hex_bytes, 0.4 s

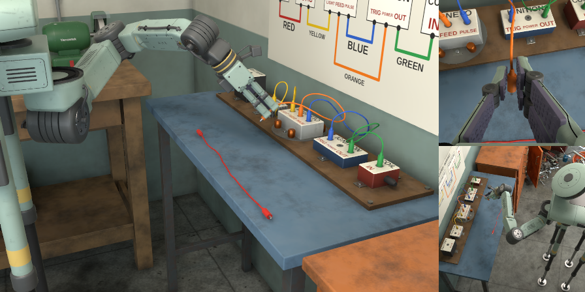R 115 396 1134, 66 75 11, 19 -3 -98, 12. Base. Camera 542, 0 41 91, 100 1 0

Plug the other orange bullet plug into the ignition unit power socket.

A8898B9D08C7B6B736FFF800800800
